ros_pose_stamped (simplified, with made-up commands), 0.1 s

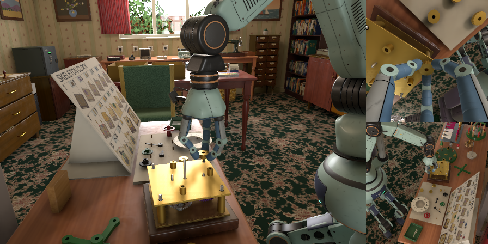R 335 302 101, 0 0 -100, -80 -60 0, 19, tips 0 -18 147, 15 9 146, -15 8 147. Base. Camera 200 816 360, 32 -89 -33, -94 -33 -2
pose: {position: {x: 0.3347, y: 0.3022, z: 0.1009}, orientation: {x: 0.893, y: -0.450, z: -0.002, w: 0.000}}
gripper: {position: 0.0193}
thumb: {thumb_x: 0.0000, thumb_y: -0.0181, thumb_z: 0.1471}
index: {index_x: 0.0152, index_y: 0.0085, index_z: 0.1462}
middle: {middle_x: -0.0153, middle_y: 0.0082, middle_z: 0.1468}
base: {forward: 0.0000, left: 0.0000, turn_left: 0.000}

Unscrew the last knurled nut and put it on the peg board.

pose: {position: {x: 0.3353, y: 0.2965, z: 0.1139}, orientation: {x: 0.835, y: -0.550, z: -0.002, w: 0.000}}
gripper: {position: 0.0039}
thumb: {thumb_x: 0.0000, thumb_y: -0.0068, thumb_z: 0.1419}
index: {index_x: 0.0049, index_y: 0.0007, index_z: 0.1408}
middle: {middle_x: -0.0038, middle_y: -0.0002, middle_z: 0.1407}
